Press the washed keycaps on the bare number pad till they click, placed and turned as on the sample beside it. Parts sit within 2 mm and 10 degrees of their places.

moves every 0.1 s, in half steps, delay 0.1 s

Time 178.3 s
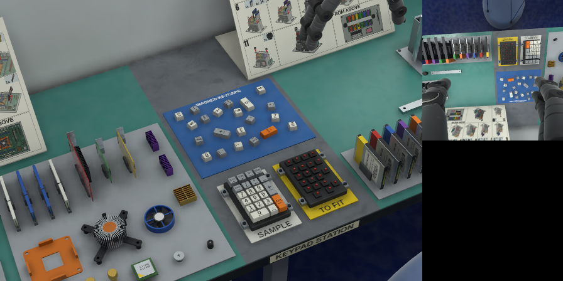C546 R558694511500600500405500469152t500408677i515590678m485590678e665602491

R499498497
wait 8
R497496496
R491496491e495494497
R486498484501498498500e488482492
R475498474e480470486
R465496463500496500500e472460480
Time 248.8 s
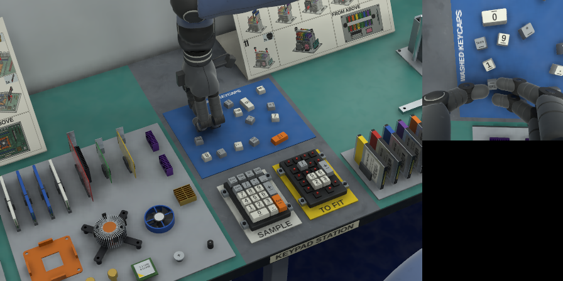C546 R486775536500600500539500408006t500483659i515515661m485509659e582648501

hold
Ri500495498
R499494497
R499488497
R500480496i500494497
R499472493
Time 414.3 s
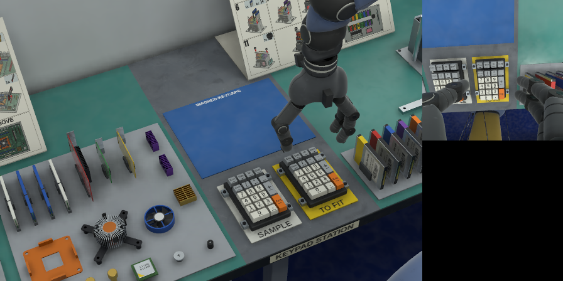C546 R543749495500600500595500531088t500444676i515554678m485555678e636607498

hold
hold
hold
hold
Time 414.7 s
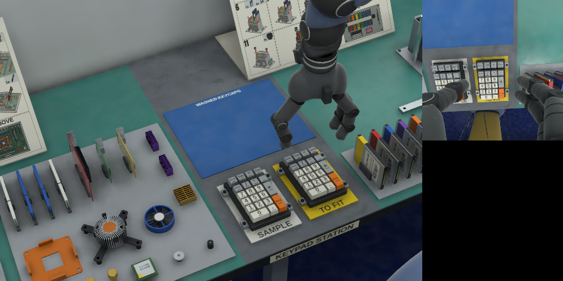C546 R542748496500600500595500531089t500444676i515554678m485555678e637607497

hold
hold
hold
hold
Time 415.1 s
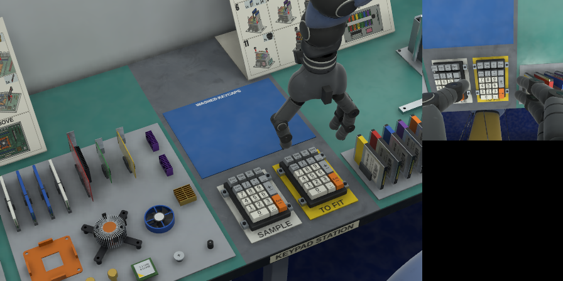C546 R542748496500600500595500531089t500444676i515554678m485555678e637607497

hold
hold
hold
hold
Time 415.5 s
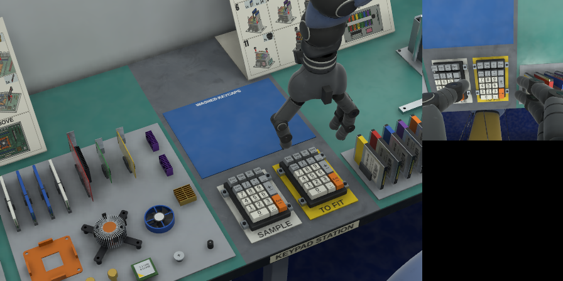C546 R542748496500600500595500531089t500444676i515554678m485555678e637607497

done
